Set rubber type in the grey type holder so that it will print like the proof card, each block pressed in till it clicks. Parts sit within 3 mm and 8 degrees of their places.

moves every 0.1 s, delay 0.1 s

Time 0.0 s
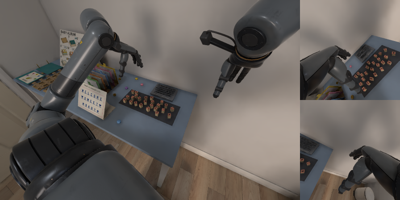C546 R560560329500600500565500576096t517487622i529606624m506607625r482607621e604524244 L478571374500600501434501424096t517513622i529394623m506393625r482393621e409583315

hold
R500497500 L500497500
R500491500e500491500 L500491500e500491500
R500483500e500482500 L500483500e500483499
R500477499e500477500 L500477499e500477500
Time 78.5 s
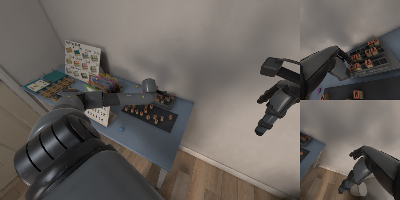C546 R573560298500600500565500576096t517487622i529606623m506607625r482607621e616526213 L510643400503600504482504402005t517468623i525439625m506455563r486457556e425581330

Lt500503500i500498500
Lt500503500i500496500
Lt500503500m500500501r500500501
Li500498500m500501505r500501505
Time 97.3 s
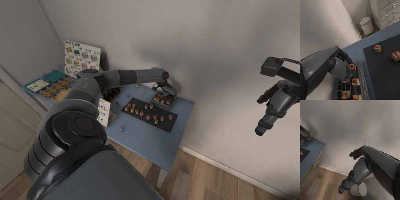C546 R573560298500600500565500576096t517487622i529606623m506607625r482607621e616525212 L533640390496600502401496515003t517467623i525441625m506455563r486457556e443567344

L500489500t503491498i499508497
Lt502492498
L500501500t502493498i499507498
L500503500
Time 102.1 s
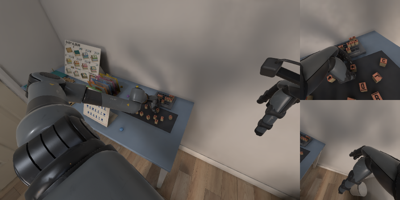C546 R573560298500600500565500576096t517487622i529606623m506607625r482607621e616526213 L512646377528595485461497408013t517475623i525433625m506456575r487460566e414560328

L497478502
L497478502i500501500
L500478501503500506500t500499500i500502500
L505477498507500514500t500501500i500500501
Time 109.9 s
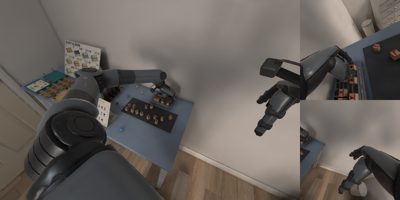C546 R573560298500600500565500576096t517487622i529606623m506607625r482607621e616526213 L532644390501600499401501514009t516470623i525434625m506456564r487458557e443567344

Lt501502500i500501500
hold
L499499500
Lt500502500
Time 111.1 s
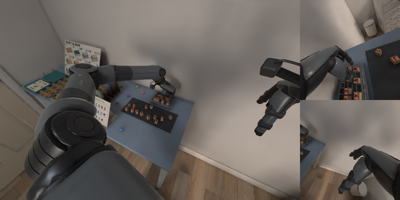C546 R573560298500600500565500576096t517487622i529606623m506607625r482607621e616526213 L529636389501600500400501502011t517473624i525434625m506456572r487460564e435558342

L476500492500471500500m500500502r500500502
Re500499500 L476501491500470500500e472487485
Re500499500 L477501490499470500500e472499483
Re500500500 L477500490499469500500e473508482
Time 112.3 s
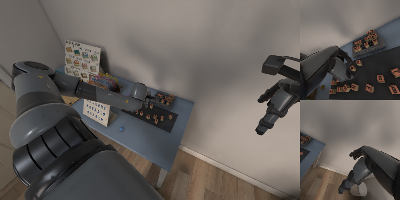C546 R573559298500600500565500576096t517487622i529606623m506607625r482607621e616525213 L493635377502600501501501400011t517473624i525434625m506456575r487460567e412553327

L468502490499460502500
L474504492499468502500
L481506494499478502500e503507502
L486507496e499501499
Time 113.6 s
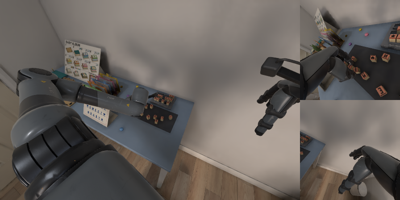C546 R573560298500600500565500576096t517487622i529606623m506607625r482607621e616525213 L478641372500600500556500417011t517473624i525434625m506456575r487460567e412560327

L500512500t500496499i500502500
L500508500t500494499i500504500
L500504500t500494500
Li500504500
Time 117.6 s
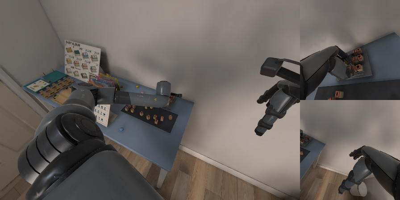C546 R573560298500600500565500576096t517487622i529606623m506607625r482607621e616525212 L527642391502600503486503401003t517467623i525440624m506455563r486457556e436580337

Li499513495
Lt503488496i499512495
hold
hold
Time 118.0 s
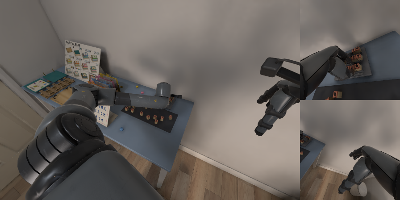C546 R573560298500600500565500576096t517487622i529606623m506607625r482607621e616526213 L527643391502600503486503401002t517466623i525440624m506455563r486457556e437580337

Lt501494498i499506498
Lt500500501i500501500
Lt500501500i500499500
Lt500501500i500498500
Lt500502500i500498500
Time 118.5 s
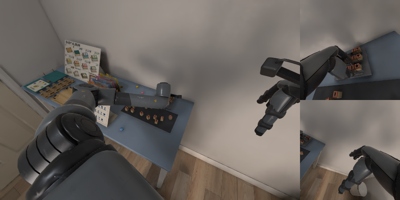C546 R573560298500600500565500576096t517487622i529606623m506607625r482607621e616526213 L527643391502600503486503401005t517468623i525438625m506455563r486457556e436580337

Lt500503500i500498500
Li500498500
Lt500503500i500498500m500501504r500501504
Li500498500m500502507r500502506
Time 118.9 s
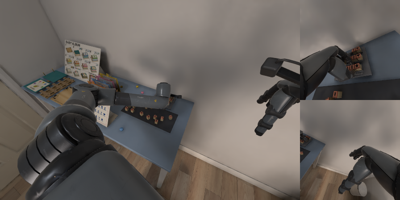C546 R573560298500600500565500576096t517487622i529606623m506607625r482607621e616526213 L527643391502600503486503401009t516471623i525436625m506455564r487458557e436580337

L500500500m500501507r500501505
Lr500501503
Lr500500501
L500500500
L500499500
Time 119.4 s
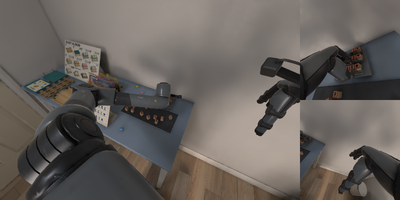C546 R573560298500600500565500576096t517487622i529606623m506607625r482607621e616526213 L527643391502600503486503401010t516472623i525435624m506456571r487459563e436580337

L500497500i500499501
L500493500
L500487499m500500502r500500502
L500481499m500500503r500500503
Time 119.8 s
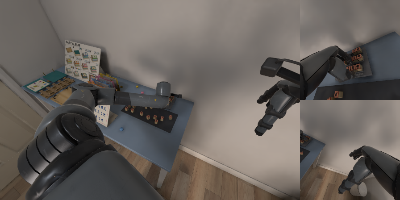C546 R573560298500600500565500576096t517487622i529606623m506607625r482607621e616525212 L527640391502600503486503401010t516472623i525434625m506456571r487459563e436579337

L497483496500505500500t500501500e491485502
L495491488500515500500m500500502r500500502
L491498481499525500500
L488500474499532500500
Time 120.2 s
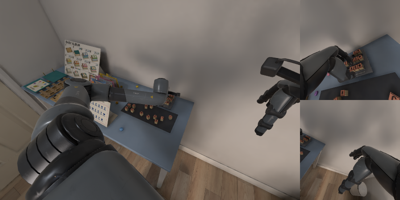C546 R573560298500600500565500576096t517487622i529606623m506607625r482607621e616525213 L524636386502600502466503406011t516473623i525434625m506456574r487459566e428572336

L487499471499537500500
L487499470499539500500
L488499469499539500500
L488500469499539501500
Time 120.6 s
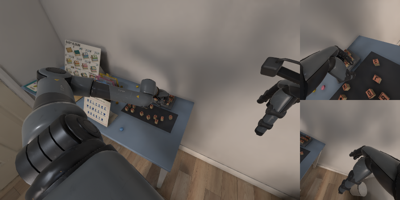C546 R573560298500600500565500576096t517487622i529606623m506607625r482607621e616525213 L519636373502600501420502439011t516473623i525434625m506456574r487459566e418557332

L488499472499537500500
L489499475500533500500e502470499
L490500477500530501500
L491503479500527501500
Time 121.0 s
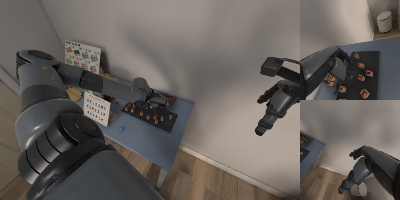C546 R573560298500600500565500576096t517487622i529606623m506607625r482607621e616525213 L514635362500600501401500486011t516473623i525434625m506456574r487459566e417544331

L493506481499524500500
L495507485499515500500
L497506490499506500500
L498505494
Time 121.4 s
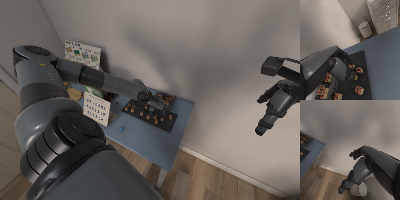C546 R573559298500600500565500576096t517487622i529606623m506607625r482607621e616525213 L511638355501600500400500509011t516473623i525434625m506456574r487459566e418543331

L500503498
hold
hold
hold
L500507500
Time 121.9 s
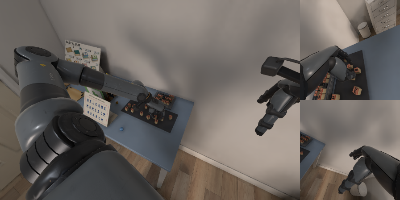C546 R573560298500600500565500576096t517487622i529606623m506607625r482607621e616525213 L511639355500600500400500510011t516473623i525434625m506456574r487459566e418543331

L500514499
L500515499
L500512500t500497500i499505499
L500508500t500495500i499506499
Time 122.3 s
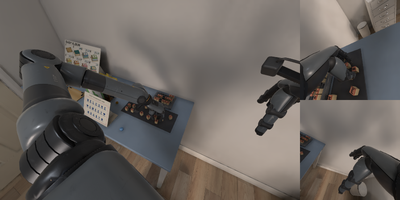C546 R573560298500600500565500576096t517487622i529606623m506607625r482607621e616525213 L511644355500600500400500510011t516473623i525435625m506456574r487459566e419547332

L500505499
Lt501496500
L500500500t501494498i500506498
Lt502485495i499515494m500500497r500500497
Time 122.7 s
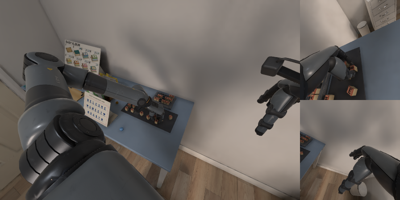C546 R573559298500600500565500576096t517487622i529606623m506607625r482607621e616525213 L511646355500600500400500510004t517469624i525440625m506456574r487459566e419548333

L500498501t502479492i498521490
L500491500t503481493i499520491m500500497r500500497
L500483500m500500497r500500497
L500477499t505481493i498520491m500500497
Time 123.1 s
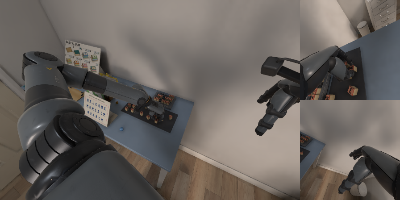C546 R573560298500600500565500576096t517487622i529606623m506607625r482607621e616525212 L511643355500600500400500510001t514466622i525442624m506456571r487459563e418546332

L500475500500499500500m500500497r500500497
L501484500500491501500t506482494i499519492m500500497r500500497
L500495500500482501500t506483495i499518493m500500497
L500500499500478500500t506484495i499517493m500500497r500499498
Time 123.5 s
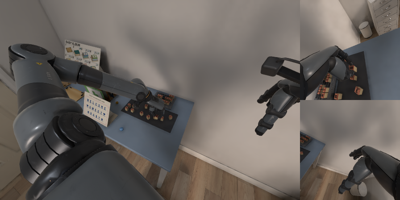C546 R573560298500600500565500576096t517487622i529606623m506607625r482607621e616525213 L511636355499600500400499500001t514466622i525442624m506456567r487459559e416541330

L501500498500477499500t506485495i499516493m500500497r500499498
L502500497500476499500t505488496i499513495m500499498
L502500497500471500500t505489497i499511496r500499499
L502500498500467500500t504489497m500499499
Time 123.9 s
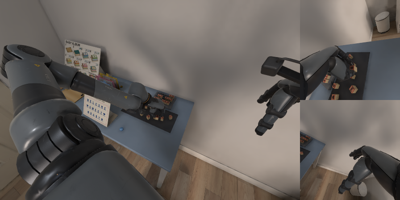C546 R573559298500600500565500576096t517487622i529606623m506607625r482607621e616525213 L512636354499600500406499465002t516467623i525442624m506456564r487458557e414543328

L502500499500464499500
L502500499500463500500t503489497
L503500498501463500500
L502501498501463500500
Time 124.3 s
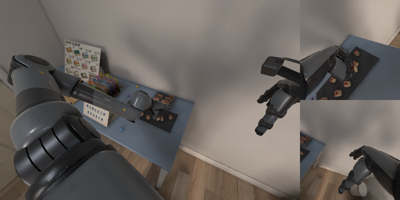C546 R573559298500600500565500576096t517487622i529606623m506607625r482607621e616525213 L512635354500600500438500422003t516468623i525442624m506455563r486458557e414554329

L502501498500463501500
L503500498500462501500
L503500497500462501500
L502501497500463501500
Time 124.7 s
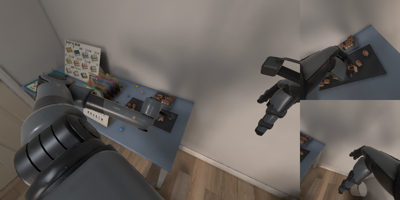C546 R573559298500600500565500576096t517487622i529606623m506607625r482607621e616525213 L513635353501600500490500401003t516468623i525442624m506455563r486458557e422573332

L502502497500468502500
L502504498500475502500e526526503
L502506498500485501500e517514502
L502508497
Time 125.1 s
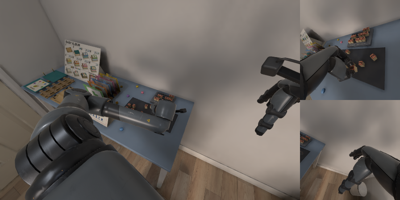C546 R573560298500600500565500576096t517487622i529606623m506607625r482607621e616525213 L514637352501600500533500406003t516468623i525442624m506455563r486458557e431584332

L502512498
L500518499
L500518500
L500513500
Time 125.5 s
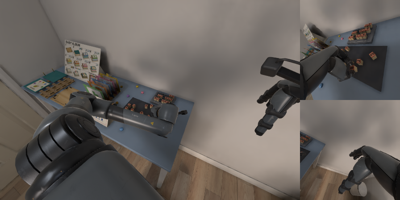C546 R573560298500600500565500576096t517487622i529606623m506607625r482607621e616525213 L514643352500600500535500406003t516468623i525442624m506455563r486458557e433587331

L500508500
L500505500
hold
hold
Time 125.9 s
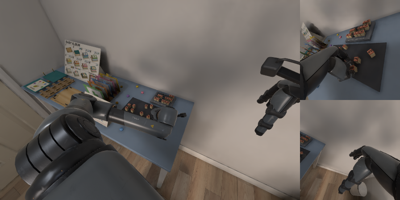C546 R573560298500600500565500576096t517487622i529606623m506607625r482607621e616525213 L514646352500600500535500406003t516468623i525442624m506455563r486458557e433588331

hold
Lt503490497i499510496
Lt501496499i500504499
Lt500501500i500499500
Lt500501500
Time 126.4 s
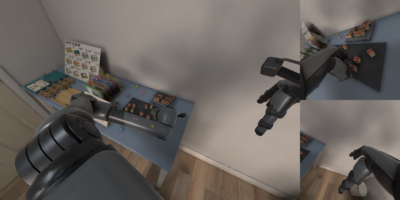C546 R573560298500600500565500576096t517487622i529606623m506607625r482607621e616525213 L514646352500600500535500406004t516468623i525441624m506455563r486458557e433588331

Lt500502500i500498500
Lt500502500i500498500
Lt500503500i500497500
Li500497500m500500502r500501502
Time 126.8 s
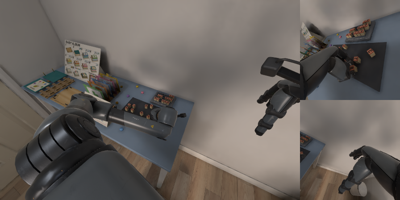C546 R573560298500600500565500576096t517487622i529606623m506607625r482607621e616525213 L514646352500600500535500406009t516472623i525438624m506455563r486458557e433588331

Lt501502500i501497500m500501506r500501505
Li500497500m500502507r500501505
Lm500501507r500501506
Lm500500506r500501505
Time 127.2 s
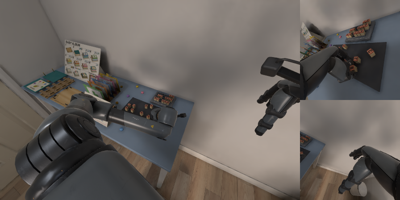C546 R573560298500600500565500576096t517487622i529606623m506607625r482607621e616525213 L514646352500600500535500406011t517473623i525435624m506457570r487459562e433588331

hold
Lr500500502
L500499500
L500495500r500500501
L500492500
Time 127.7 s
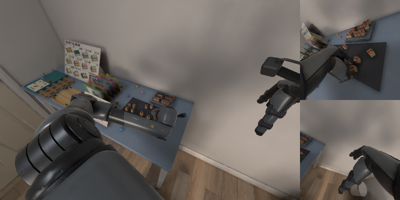C546 R573560298500600500565500576096t517487622i529606623m506607625r482607621e616525213 L514646352500600500535500406011t517473623i525434624m506456574r487460566e433588331

L500486500
L500480500
L500481500500508500500
L500485500500518500500e485476504
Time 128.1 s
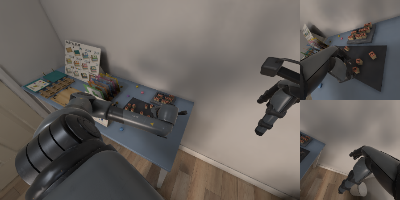C546 R573560298500600500565500576096t517487622i529606623m506607625r482607621e616525213 L514639352500600500534500406011t517473623i525434624m506456574r487460567e431585332

L500491501500528500500
L500497501499536500500
L499500501499539500500
L500499501500540499500
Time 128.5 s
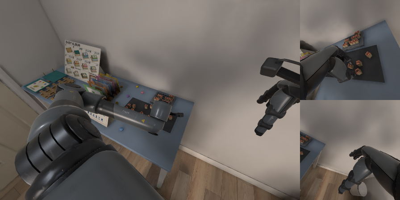C546 R573560298500600500565500576096t517487622i529606623m506607625r482607621e616526213 L514636352499600500489500401011t517473623i525434624m506456574r487460567e420570332

L500500501500540499500
L500500501499540499500
L500500501499540499500
L500499501499540499500
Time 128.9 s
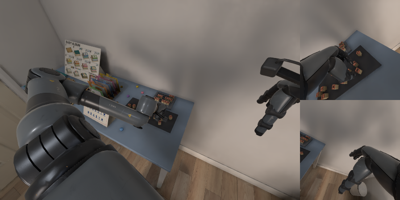C546 R573560298500600500565500576096t517487622i529606623m506607625r482607621e616526213 L515636352499600500435500424011t517473623i525434624m506456574r487460567e414553329

L500501502499535498500
L501504502500527498500
L500506502500516499500
L500506501
